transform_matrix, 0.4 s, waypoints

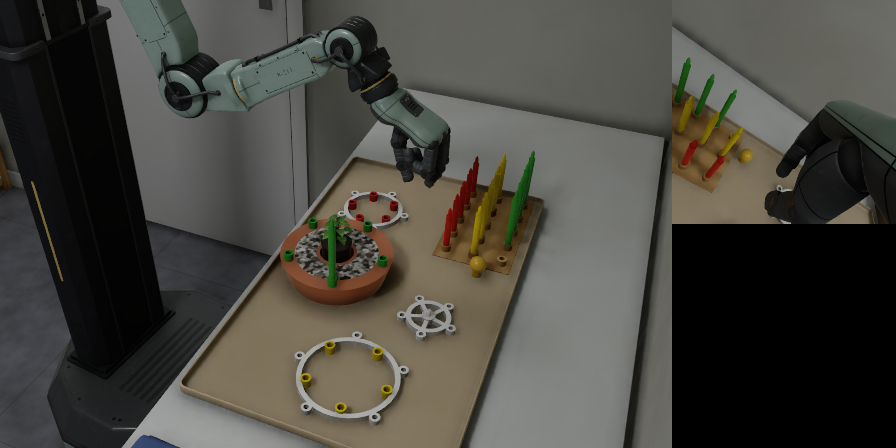R 666 72 209, 2 -1 -100, 100 3 2, 9, tips 20 37 149, 21 76 151, 8 53 90, -14 49 80. Base. Camera 1055 -924 907, -39 70 -60, 87 49 0
matrix: -0.025 0.999 0.021 0.666 1.000 0.025 -0.009 0.072 -0.010 0.021 -1.000 0.209; gripper: 0.009; thumb: 0.020 0.037 0.149; index: 0.021 0.076 0.151; middle: 0.008 0.053 0.090; ring: -0.014 0.049 0.080
base: 0.000 0.000 0.000

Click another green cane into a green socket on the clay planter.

matrix: -0.203 0.979 0.005 0.786 0.979 0.203 0.003 0.180 0.002 0.006 -1.000 0.196; middle: 0.008 0.053 0.089
